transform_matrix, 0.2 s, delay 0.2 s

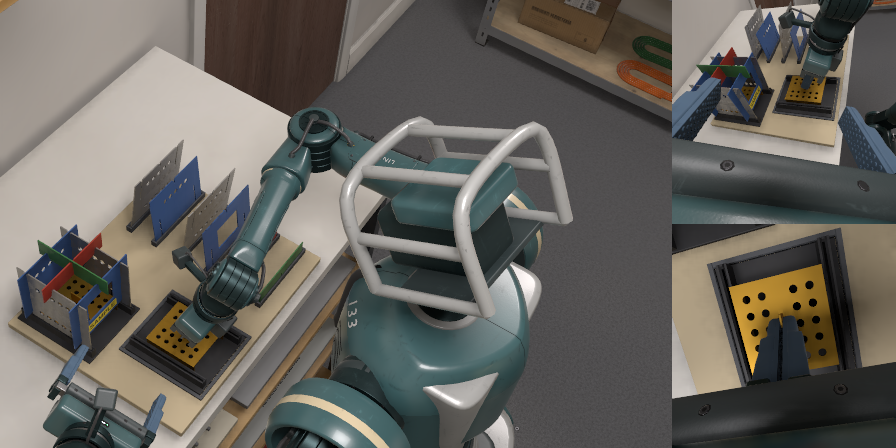R 391 49 68, 38 -1 -93, -1 -100 0, 1. L 342 269 271, 34 -86 -38, -90 -17 -41, 110. Base. Camera -100 738 1416, 23 -59 -78, -85 -51 13
right matrix: 0.926 -0.008 0.378 0.391 -0.006 -1.000 -0.006 0.049 0.378 0.003 -0.926 0.068; gripper: 0.001
left matrix: -0.288 -0.896 0.338 0.342 -0.477 -0.172 -0.862 0.269 0.830 -0.409 -0.378 0.271; gripper: 0.110
base: 0.000 0.000 0.000

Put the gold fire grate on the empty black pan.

right matrix: 0.926 -0.008 0.378 0.391 -0.007 -1.000 -0.005 0.049 0.378 0.002 -0.926 0.066; gripper: 0.020
